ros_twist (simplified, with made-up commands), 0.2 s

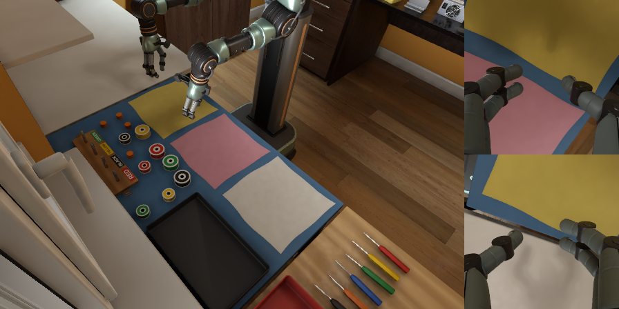R 490 -134 75, 3 20 -98, 90 42 11, 41, tips 0 -30 145, 12 28 146, -12 28 146. L 515 128 73, 3 -20 -98, -90 -42 6, 44, tips 0 32 145, 12 -29 146, -12 -29 146. Base. Camera 1011 806 837, -46 -44 -77, -73 68 5

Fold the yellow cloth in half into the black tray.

right_twist: {linear: {x: 0.049, y: 0.043, z: -0.037}, angular: {x: 0.12, y: 0.09, z: -0.61}}
right_gripper: {position: 0.045}
right_thumb: {thumb_x: 0.000, thumb_y: 0.000, thumb_z: 0.000}
right_index: {index_x: 0.000, index_y: 0.000, index_z: 0.000}
right_middle: {middle_x: 0.000, middle_y: 0.000, middle_z: 0.000}
left_twist: {linear: {x: 0.014, y: -0.037, z: -0.026}, angular: {x: -0.09, y: -0.16, z: -0.61}}
left_gripper: {position: 0.045}
left_thumb: {thumb_x: 0.000, thumb_y: 0.000, thumb_z: 0.000}
left_index: {index_x: 0.000, index_y: 0.000, index_z: 0.000}
left_middle: {middle_x: 0.000, middle_y: 0.000, middle_z: 0.000}
cmd_vel: {linear: {x: 0.000, y: 0.000}, angular: {z: 0.00}}
